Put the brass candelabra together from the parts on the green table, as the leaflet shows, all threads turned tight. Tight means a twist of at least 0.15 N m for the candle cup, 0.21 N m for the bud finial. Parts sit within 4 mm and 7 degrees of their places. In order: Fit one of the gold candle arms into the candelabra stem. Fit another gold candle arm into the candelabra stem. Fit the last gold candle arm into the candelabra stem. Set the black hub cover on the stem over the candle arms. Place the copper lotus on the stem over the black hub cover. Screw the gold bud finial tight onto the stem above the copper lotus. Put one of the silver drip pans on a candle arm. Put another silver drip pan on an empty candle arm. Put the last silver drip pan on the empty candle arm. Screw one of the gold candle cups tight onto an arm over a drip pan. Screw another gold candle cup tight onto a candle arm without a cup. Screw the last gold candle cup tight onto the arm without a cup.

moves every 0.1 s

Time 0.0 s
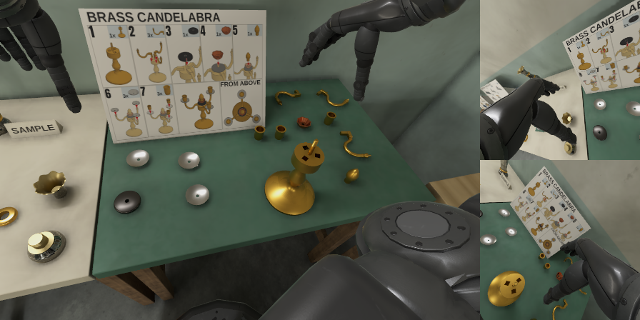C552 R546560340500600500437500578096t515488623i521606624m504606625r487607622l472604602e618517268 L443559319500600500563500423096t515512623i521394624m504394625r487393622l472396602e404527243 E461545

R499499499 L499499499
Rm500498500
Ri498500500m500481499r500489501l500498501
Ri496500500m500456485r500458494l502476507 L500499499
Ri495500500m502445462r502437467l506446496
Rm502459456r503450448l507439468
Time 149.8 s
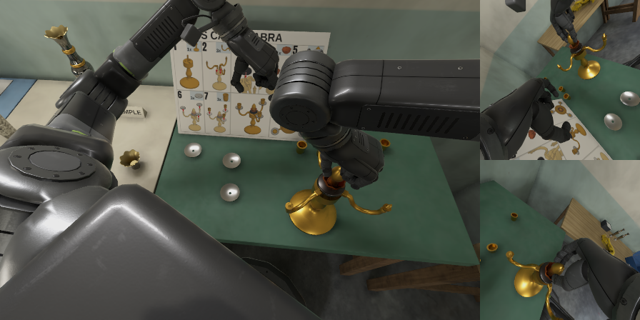C559 R544603300500600501598500482023t513527625i524565626m507566625r490543556l478542551e586538271 L507602351500600499408500540040t515491616i515416617m506456574r490460566l479461559e426588331 E535557

Rt502498500i500503500m500502500
Rt501498500
hold
Ri500501500r500499502l500499501
Rt501500500r500499504l500499504
R500499499500495500500l500499503
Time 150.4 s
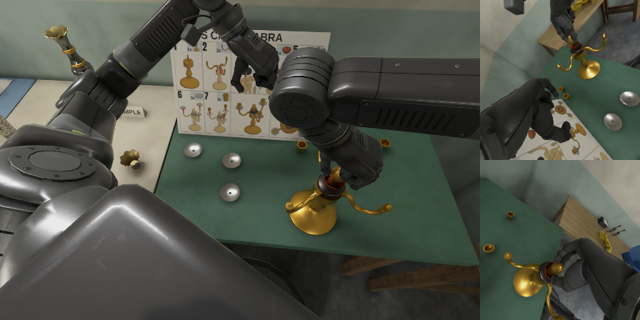C559 R544603300500600500598500480027t514525624i524568626m507567625r490542559l478541553e586539271 L507602351500600499408500540040t515491616i515416617m506456574r490460566l479461559e426588331 E535557

R500500499500484500500r500499506l501499505
R500499498501470500500i499499500r500500504e509490493
R501499498500456501500r500500503l500500503e514482487
R501499498500446500500r500500502l500500502
R501499498500442500500
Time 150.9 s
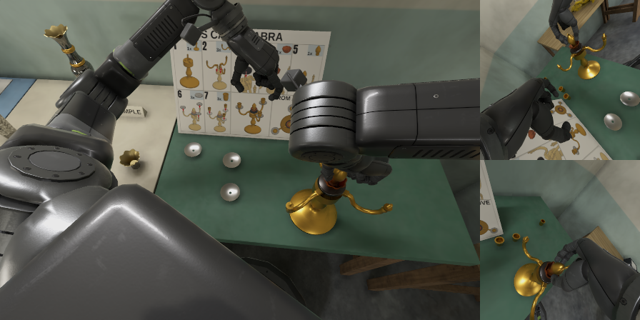C559 R544602300500600500590500543027t515525624i523568626m507568625r490541564l478540558e591533266 L507601351500600499408500540040t515491616i515416617m506456574r490460566l479461559e426588332 E535557

R501499498500440500500r500500502e534490470
R501499498500440500500r500499501l501500501
R501499498501440500500r500499501e542498457
R500499498501441500500r500499501l501499501
R501498498500442500500
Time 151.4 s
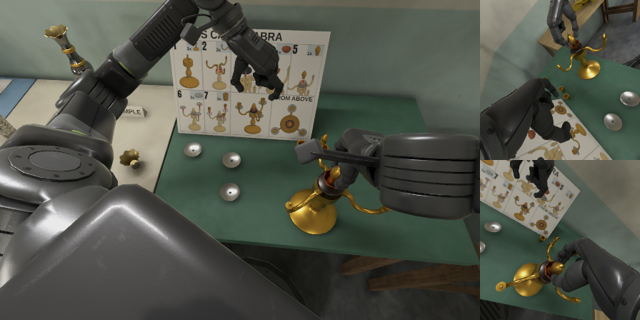C559 R544602300501600500513500599027t515525624i523568626m507568625r490540566l479539560e610531249 L506601351500600499408500539040t515491616i515416617m506456574r490460566l479461559e426588332 E535557

R501499499500447501500e527502460
R501499499500451501500i500500499
R500499499500456501500
R501499499500461501500
R501499500500465501500
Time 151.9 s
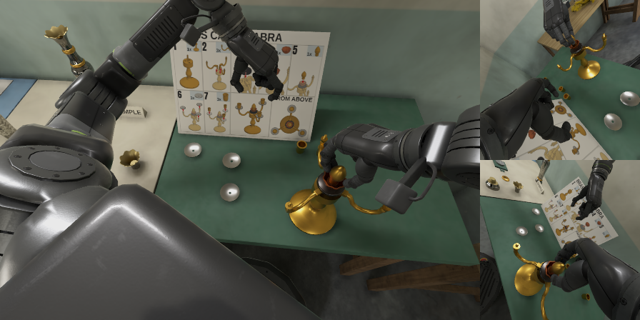C559 R544603300501600500446501584027t515525624i523568625m507568625r490540566l479539560e618531235 L506602351500600499408500540040t515491616i515416617m506456574r490460566l479461559e426588332 E535557

R501499500501465500500
R500499500501465500500e503517504
R500499499501465500500
R500499499500462500500
R500499499500455500500
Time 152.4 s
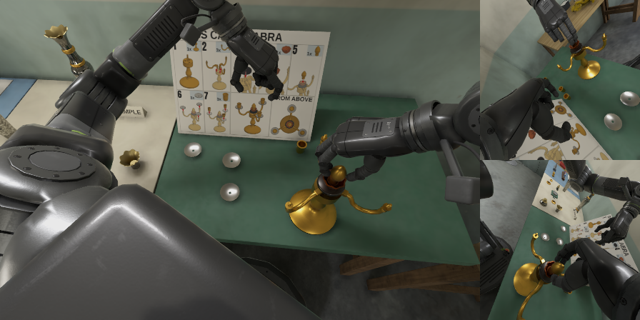C559 R544602300500600500406500534027t515525624i523568625m507568625r490540566l479539560e619540237 L506602351500600499408500539040t515491616i515416617m506456574r490460566l479461559e425588332 E535557

R500499499500448500500e487530530
R500499499500443500500
R500499499500440500500e471514542
R499499499500440500500
R499499499501440500500e462502542
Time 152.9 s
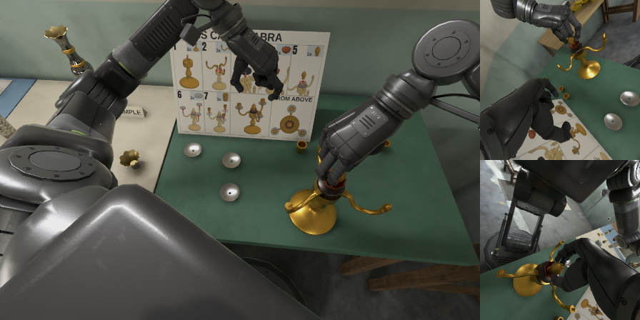C559 R544602300499600500418500443027t515525624i523568625m507568625r490540566l479539560e609550254 L506602351500600499408500540040t515491616i515416617m506456574r490460566l479461559e425588331 E535557

R500500499501440499500
R501499499501440499500e461494533
R500499499500440499500e461482528
R500499498500444499500e463468522
R500500498501462498500e471462513
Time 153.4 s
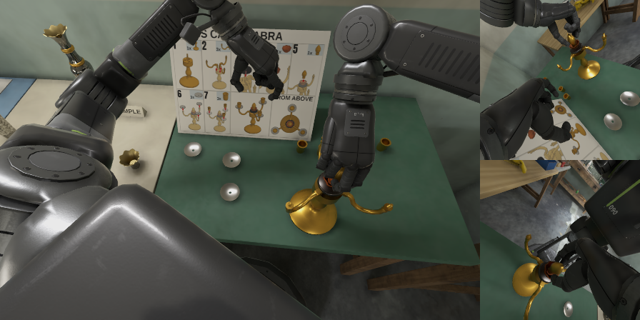C559 R543602300499600500500500400027t515525625i523568625m507568625r490540566l479539560e591545268 L506601351500600499408500539040t515491616i515416617m506456574r490460566l479461559e426588331 E535557

R501498499501483499500e479460504
Re483462500
Re482465499
Re479466499
Re476468499
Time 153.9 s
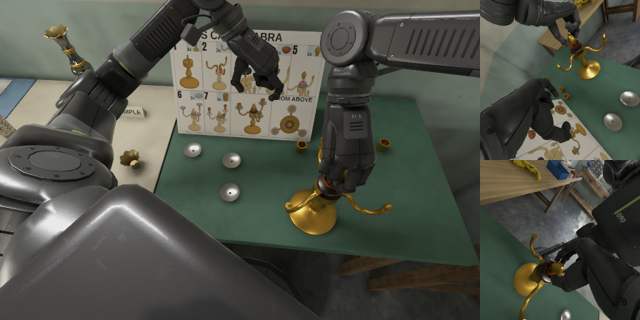C559 R544603300500600500508500400027t515525625i523568625m507568625r490540566l479539560e582527269 L507602351500600499408500540040t515491616i515416617m506456574r490460566l479461559e426588331 E535557

R500499498500490500500t500506500i500496500m500495500
R500499498500469500500e493505505
R500500498500456500500t500505500i500496500m500495500e504524508
R500500499500458500500t500504499i500500499m500499499e507526507
R500499499501475500500t500509497i500498499m500497498r500501498l500501498e510527505
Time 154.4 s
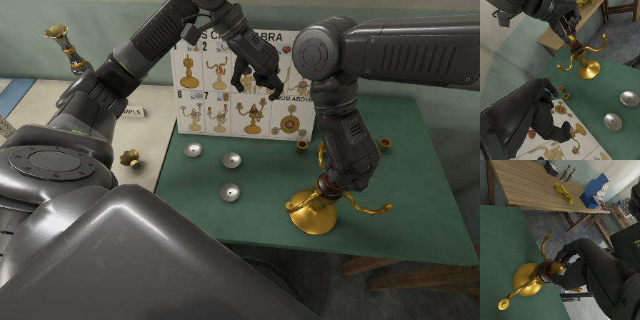C559 R544602300499600500555500417022t516528625i524566625m507565626r490540566l479539560e580528271 L507602351500600499408500539040t515491616i515416617m506456574r490460566l479461559e426588331 E535557

R500499499501500499500t500513496i499495499m499495498r500500497l500500497e511529504
R501499499501525499500t499509497i499496499m500496498r500500497l501500497e516537502
R501499499500544500500t499508498r500500497l501500497e523545497
R501500498500554501500t501508498r500500497
R502499498500559501500r500500497l500500498
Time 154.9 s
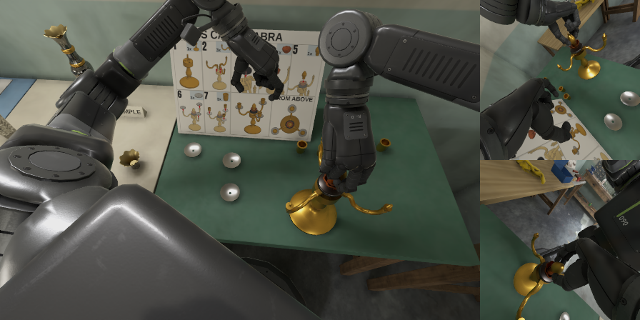C559 R544602300500600501503501400021t514529624i524566625m507565625r490540561l479539555e589545270 L507602351500600499408500539040t515491616i515416617m506456574r490460566l479461559e426588331 E535557

R501499498500559500500t502509498m499495499r500500497l500500498e530508481
R501499498500560500500t503511497i499496499l500501498
R501499498500559500500t503512497i499495499m500494498r500501497l500501498e536499470
R501499498500560501500l500501498
R501499498500560500500t503513497m500494498e536493462
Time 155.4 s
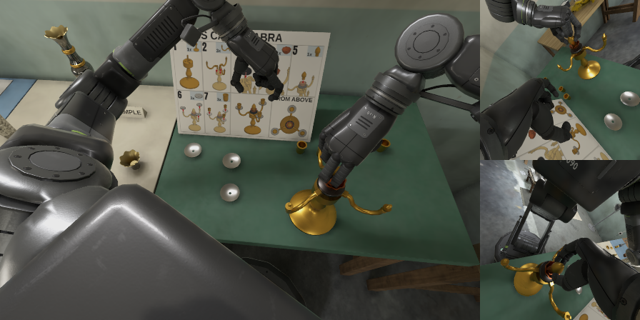C559 R544603300500600500418500443021t514529624i523565625m506565625r490541557l479540552e605548258 L507602351500600499408500540040t515491616i515416617m506456574r490460566l479461559e426588331 E535557

R501499497500560501500r500501499l500501499
R500499497501560500500e530482457
R500499497501560500500
R500499497501555500500r499501499l500501499e513464467
R500499497501545501500
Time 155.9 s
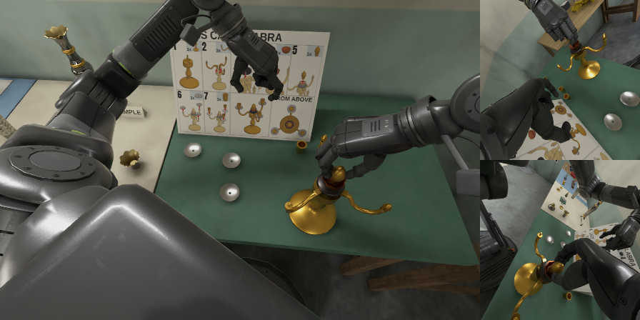C559 R544603300501600500407501536020t514530624i523566625m506565625r490542556l478542551e618539239 L506602351500600499408500540040t515491616i515416617m506456574r490460566l479461559e425588332 E535557

R500499498501538501500e494455486
R499500498501534500500
R499499498501531500500
R499499497500528500500e481464501
R499500497499526500500e495491501
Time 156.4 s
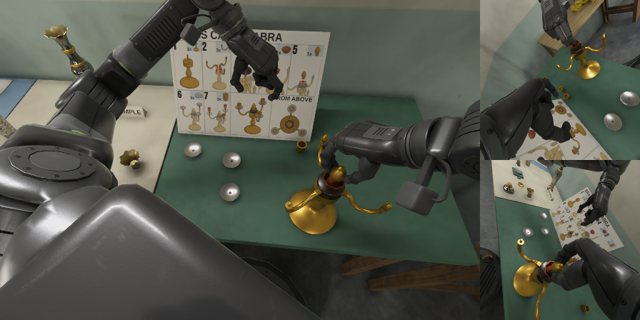C559 R544603300500600500437500578020t514530624i523566625m506565625r490542556l478542551e612517236 L506602351500600499408500539040t515491616i515416617m506456574r490460566l479461559e426588332 E535557

R499500497499526500500e506513502
R499500497500531500500e513530505
R499500498500541500500e509539515
R499500498500552500500
R499500498500558500500
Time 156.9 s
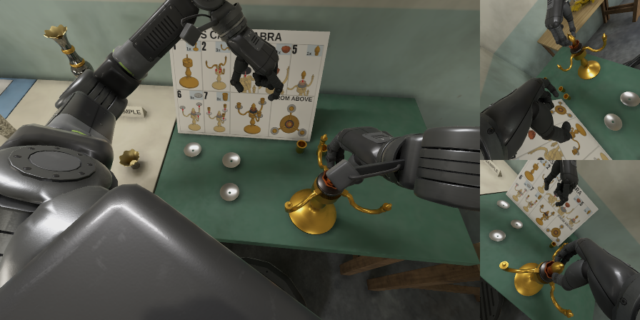C559 R544603300500600500488500599020t514530624i523566625m506565625r490542556l478542551e614528241 L506602351500600499408500540040t515491616i515416617m506456574r490460566l479461559e425588332 E535557

R499499499501560500500
R499499499500560499500e458499548
R499500499500561499500e453497546
R499500499499560499500e453495539
R500499499500560499500
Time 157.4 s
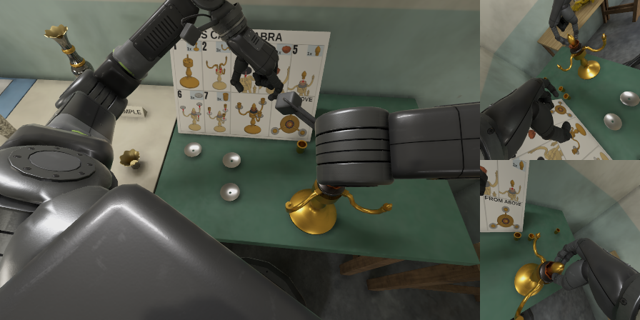C559 R544603300499600501583500556020t514530624i523566625m506565625r490542556l478542551e595528261 L506602351500600499408500540040t515491616i515416617m506456574r490460566l479461559e426588332 E535557

R500499499499560500500
R500500499499557500500t503508498i500496499m500496498r500501500e481534523
R500499499499547500500t501502500i500499500m500499500r500501500
R500500499499534500500t500499500i500501500m500501500r500499500
R500499498499518500500t500499500i500502500r500499500
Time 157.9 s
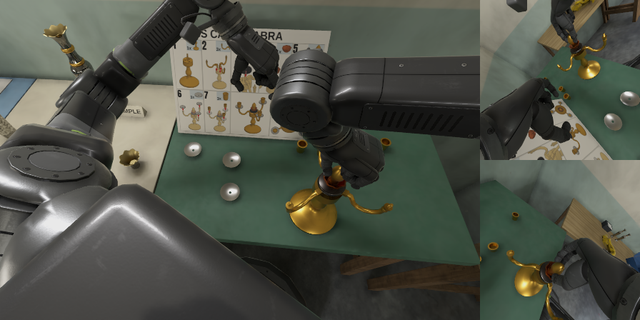C559 R544602300500600501598500483023t514528625i524566625m506566626r490542556l478542551e586537270 L507601351500600499408500539040t515491616i515416617m506456574r490460566l479461559e426588331 E535557

Rt500498500i500503500m500502500
hold
hold
Rt501498500i500499500r500499504l500499501
Rt501499500l501498505
R500499499500497500500r500499507l500498504
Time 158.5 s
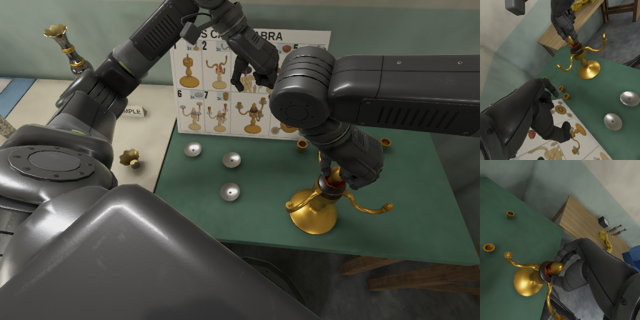C559 R544602300500600500598500480027t514526625i524568625m506568626r490541559l478541552e585537271 L507601351500600499408500540040t515491616i515416617m506456574r490460566l479461559e426588332 E535557

R500499499500487500500l501498506
R501499499500473500500r500500504
R501499498501458500500l501500502e512485489
R501499498501447500500l500500501
R501499498501441500500r500500501l500500501e528483476
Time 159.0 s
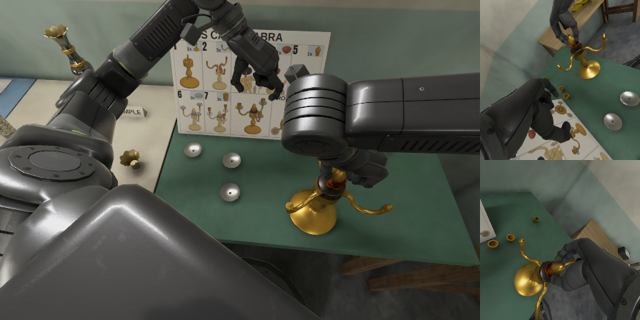C559 R544603300500600500598500521027t514526625i524568625m506568626r490540564l479539558e590533266 L507602351500600499408500539040t515491616i515416617m506456574r490460566l479461559e426588331 E535557

R501500498500440500500t501500500
R501498498500440500500r500500501
R501498498500440500500l500500501e542498458
R501499498501441500500
R501499498501442500500e536503454
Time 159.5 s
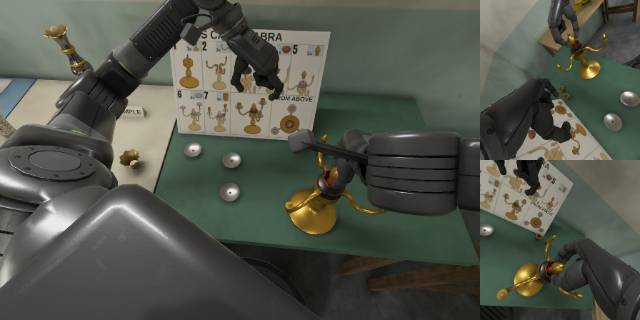C559 R544603300500600500525500597027t515526625i524568625m506568626r490540566l478539559e609531249 L507601351500600499408500539040t515491616i515416617m506456574r490460566l479461559e426588332 E535557

R501499499500445500500
R501499499500449500500
R500499499500455501500e510494478
R501499500500461501500
R501498500500465501500
